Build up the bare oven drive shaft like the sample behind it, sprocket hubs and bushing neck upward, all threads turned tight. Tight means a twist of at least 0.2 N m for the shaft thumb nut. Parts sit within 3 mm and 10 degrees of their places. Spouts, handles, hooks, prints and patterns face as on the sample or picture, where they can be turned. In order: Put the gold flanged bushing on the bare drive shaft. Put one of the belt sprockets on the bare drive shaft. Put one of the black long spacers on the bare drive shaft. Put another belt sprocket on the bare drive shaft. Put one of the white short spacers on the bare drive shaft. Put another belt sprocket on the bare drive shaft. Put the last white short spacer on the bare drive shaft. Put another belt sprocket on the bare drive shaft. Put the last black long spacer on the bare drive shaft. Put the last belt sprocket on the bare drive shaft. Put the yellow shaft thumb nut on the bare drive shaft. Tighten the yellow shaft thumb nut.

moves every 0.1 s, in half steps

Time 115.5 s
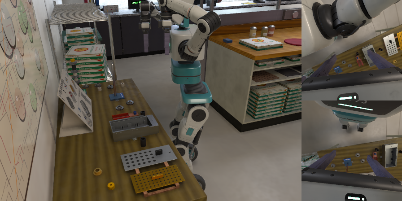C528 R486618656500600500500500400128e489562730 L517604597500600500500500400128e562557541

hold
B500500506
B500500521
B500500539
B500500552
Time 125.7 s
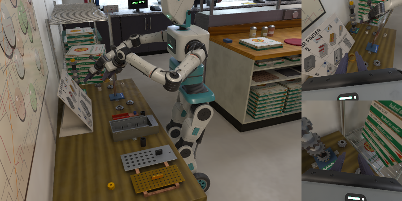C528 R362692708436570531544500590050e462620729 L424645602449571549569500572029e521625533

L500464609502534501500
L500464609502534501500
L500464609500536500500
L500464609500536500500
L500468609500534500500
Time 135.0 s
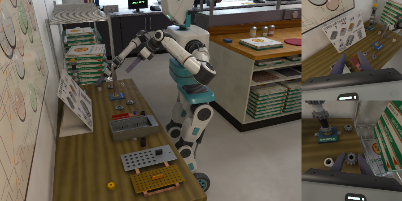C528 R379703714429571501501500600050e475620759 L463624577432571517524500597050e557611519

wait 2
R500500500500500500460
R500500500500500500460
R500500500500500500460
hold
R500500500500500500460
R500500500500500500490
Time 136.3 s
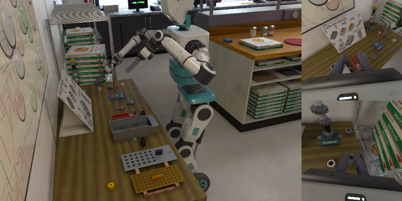C528 R380692713429571501501500600029e476614762 L463624577432571517524500597050e557611519

R522410471500498500500
R534412459500496500500
R541418450500494500500e505464507
R544420444500492500500e502464501
R545420443500492500500e499468497
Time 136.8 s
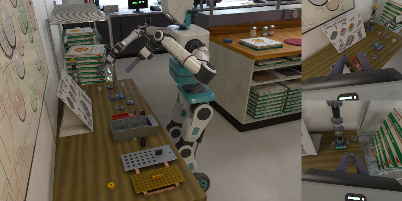C528 R390669700429571497496500600029e478605764 L463624577432571517524500597050e557611519

R547422443500494500500e496468491
R545418443500494500500 L500498500
R546418441500494500500
R548420442500492500500
R547420443500494500500
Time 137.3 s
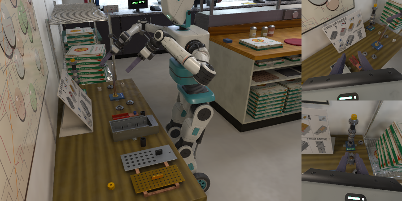C528 R403647685430571493489500599029e475595759 L463624577432571517524500597050e557611519

R545420443500494500500e490454472
R547426439500494500500
R553436436500494500500
R556456430498494499500
R557482429
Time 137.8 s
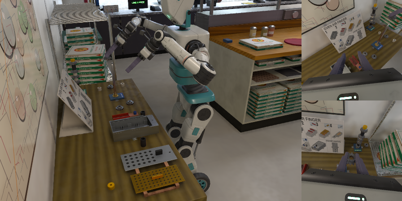C528 R415632669430571489484500599029e472587751 L463624577432571517524500597050e557611519

R550500438500496500500
R536506456
R520506477e495488479
Re499492493
hold
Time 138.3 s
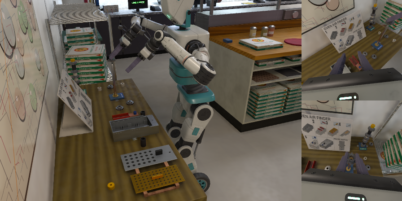C528 R423632658430571488483500599029e469584742 L463624577432571517524500597050e557611519

hold
hold
R500500500500496500500
R500500500499488502500
R500500500499480502500
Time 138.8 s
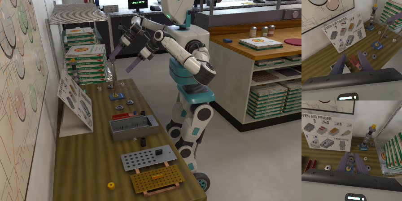C528 R423633658431571485479500598029e470585744 L463624577432571517524500597050e557611519

R501502498500478500500
R501516498500484500500
R501532498500492500500
R500536500
R500530500
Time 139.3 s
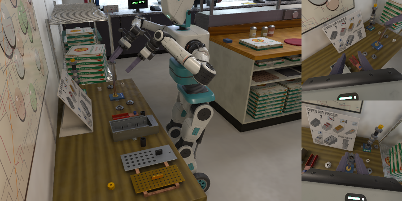C528 R423638658433571477467500595029e471589749 L463624577432571517524500597050e557611519

R502524501
R500520500
R500512500
hold
hold
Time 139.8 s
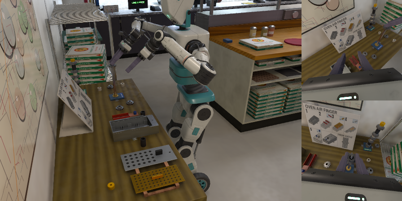C528 R423642658433571477467500595029e470592749 L463624577432571517524500597050e557611519

R502512501
R502528501
R500552500e495518497
R500568500e493526496
R503576499e492536498
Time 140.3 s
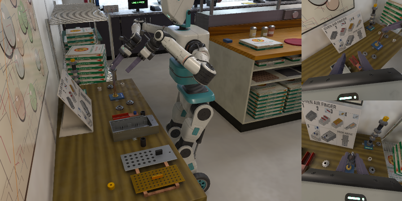C528 R423653658433571477467500595029e469596749 L463624577432571517524500597050e557611519

R503580499e491540491
R500580500
R502578501
R502578501
R500578500e496540491
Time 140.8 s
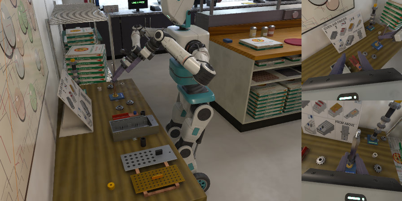C528 R423674658433570477468500595029e467608747 L463624577432571517524500597050e557611519

R503578499e497538489 Le505494498
R502574501e499540490
R502564501e499534493
R502552501
R502536501
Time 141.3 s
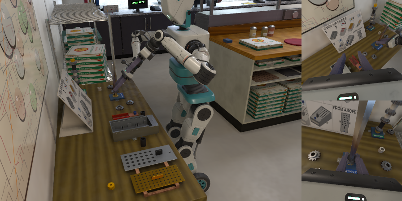C528 R423693658433570477467500595029e466618744 L463624577432571517524500597050e557611519

R502524501
R502512501
hold
hold
R502502501500500500521
hold
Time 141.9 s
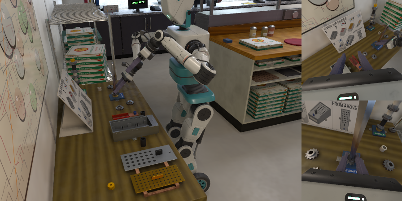C528 R423696658433570477467500595029e466620743 L463624577432571517524500597050e557611519

hold
hold
R498498499
hold
R504496500 L503506495
R515494506 L505514487
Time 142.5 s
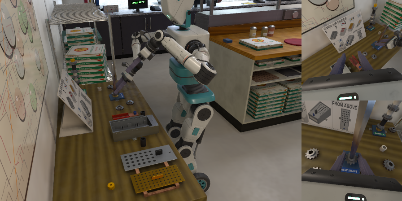C528 R424696658433571477467500595050e466620744 L463624576432571517524500597050e558611519

R535488515 L511530472500502500500
R557480522e507492520 L519550453500506500500
R567474532 L526564439500508500500
R565472547 L528570431500506500500
R534482564500502500500 L527572430500506500500
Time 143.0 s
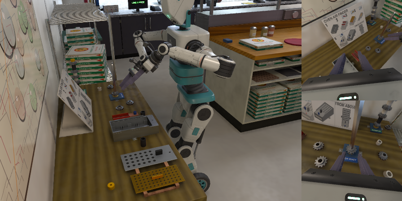C528 R438691666433570477467500594050e470619751 L468638563433571520529500596050e582602522

R485494574e541478570 L527572430500506500500
R451502578501504498500e547474573 L527574430500506500500
R440504581e551480564 L528574428500506500500
R438506580500504500500e550480559 L528574428498508499500
R438506580 L528574428497508501500
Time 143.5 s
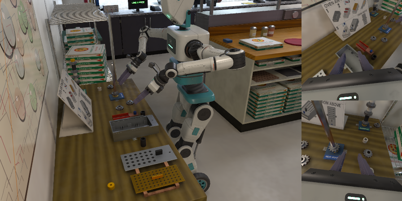C528 R428691687433571479470500595050e483613770 L475658544434571525534499594050e593596526

R440506577500502500500 L527574430498508499500
R445502572502504501500 L527574430498506499500
R455502557 L527574430498506499500
R470502538500502500500 L528574428500508500500
R484502521 L528572431500508500500
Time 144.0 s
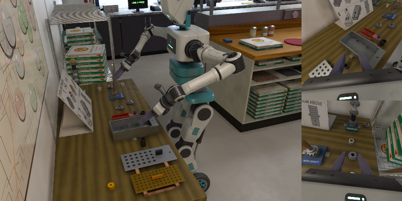C528 R415692704432571480472500596050e492611778 L482679524436571529540499591050e591601525

L526570435497506501500
R499500502 L520556447497504501500
L513538464498504499500
L509522480
hold
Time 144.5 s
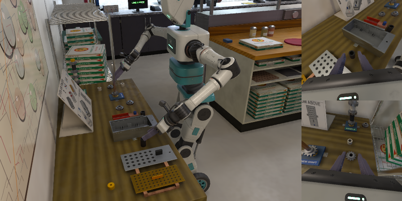C528 R414692705432571480472500596050e493611778 L487692512437571532544500590050e586606523

hold
hold
L495510502
L488522505
L484536509
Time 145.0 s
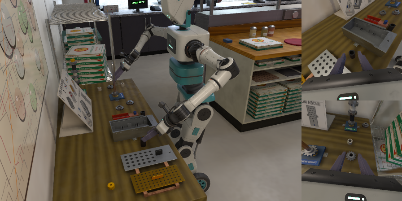C528 R414692705432571480472500596050e493611778 L486694512437571531544500590050e584606522

L481542510
L481538510
L482530508
L487524507
L490518506
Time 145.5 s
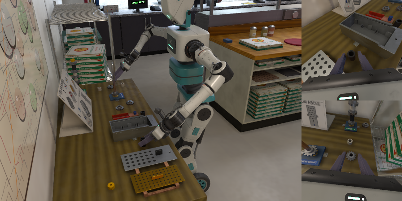C528 R414692705432571480472500596050e493611778 L481703515437571531544500590050e577610520

L494510503
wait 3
L500500500500500500460
L500500500500500500460
L500500500500500500460
hold
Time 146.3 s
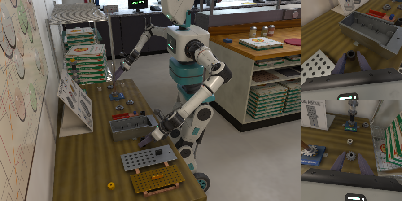C528 R414692705432571480472500596050e493611778 L480705515437571531544500590033e576611520

L500500500500500500467
hold
L500492500
L501478498
L499456502
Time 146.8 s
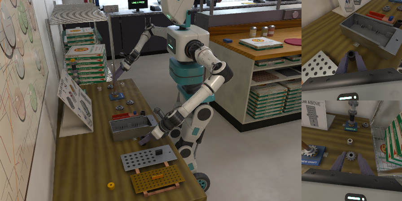C528 R414692705432571480472500596050e493611778 L480701515437571531544500590027e577610520

L496434511500502500500
L488424530
L478430554500504500500
L469440574502506501500
L464450587502508501500
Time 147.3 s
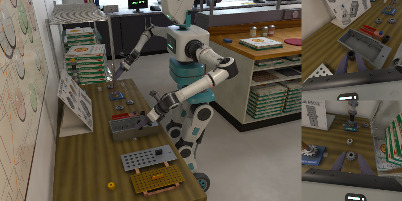C528 R414692705432571480472500596050e493611778 L475683528438571533547500588027e584606522

L461456593500508500500
L461458593500506500500
L463458594502506501500
L463458594502506501500
L461458593502506501500
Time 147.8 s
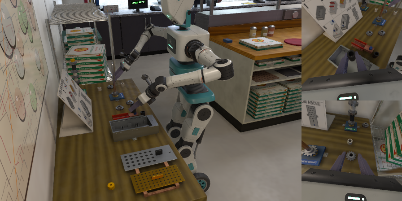C528 R414692705432571480472500596050e493611778 L465672554440571537553501585027e579607521

L461456593502508501500
L463456594502508501500
L463458594502506501500e437516491
L461458593502506501500e428512495
L461458593500506500500e421510498
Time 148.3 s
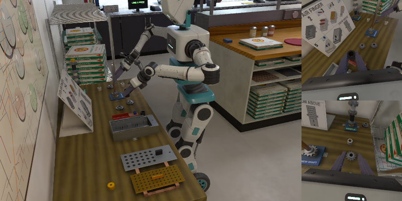C528 R414692705432571480472500596050e492611778 L455660579442571541558500581027e564611519

L464460592500506500500e413512505
L464458592500506500500e411506508
Re496494498 L464456592502508501500e410500515
L463456594502508501500
L461458593502506501500
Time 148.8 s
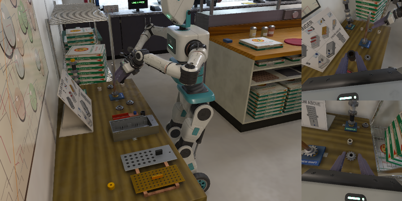C528 R414692705432571480472500596050e492610778 L445649605445571545563500577027e539612523

L462458591500506500500
L464458592500506500500
L464458592500506500500
L462458591502506501500e415476556
L461458593502508501500e424470561
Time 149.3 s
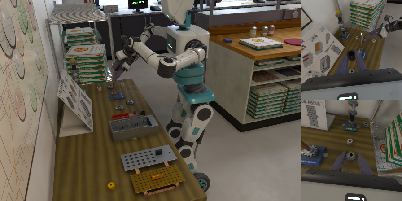C528 R414692705432571480472500596050e492610777 L435637630448571548568500574027e514608536

L463462594501508503500
L462468595499506502500
L463482594500504500500
L464498592502504501500
L470506575501504503500
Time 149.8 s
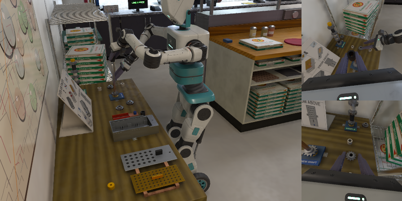C528 R414692705432571480472500596050e492610777 L426633656451571550572500570027e496603556

L479508550501504503500
L488504526
L495502509
hold
hold
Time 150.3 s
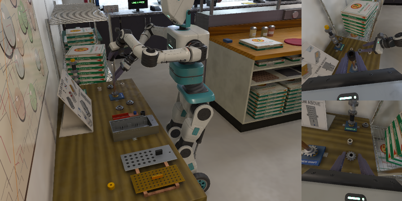C528 R414692705432571480472500596050e492610777 L424633661451570551573500569027e493603563

L501514498
L501528498
L500534500
L500532500499500497500
L500530500
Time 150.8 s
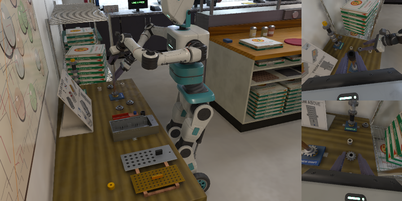C528 R414692705432571480472500596050e492610778 L424641661452571551572500569027e493607562

L502530501
L502536501
L500546500
L498562499
L500576500e505534496
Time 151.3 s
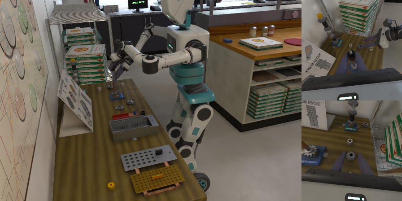C528 R414692705432571480472500596050e492610778 L424654661452571551573500569027e494613562

L500582500e507538495
R498502499 L501582498e505538498
R495510497 L501582498
R489520496 L500582500
R481528494 L500582500
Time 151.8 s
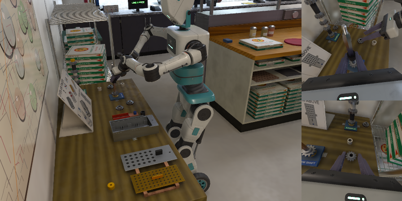C528 R413695704432571480472500596050e491611776 L424677661452571551573500569027e495624562

R477536492 L500580500
R481534494500502500500 L500568500
R482528495 L500554500
R486520497 L500538500
R490516497 L500528500
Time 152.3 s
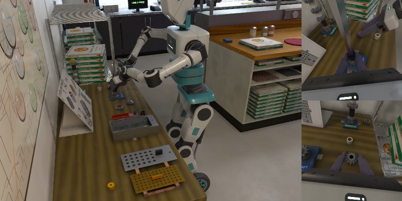C528 R408702703432571481473500596050e486615772 L424692661452571551572500569027e497633564

R495508497 L500512500
hold
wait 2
R500500500500500500460 L501502498500500500523
R500500500500500500460
R500500500500500500460
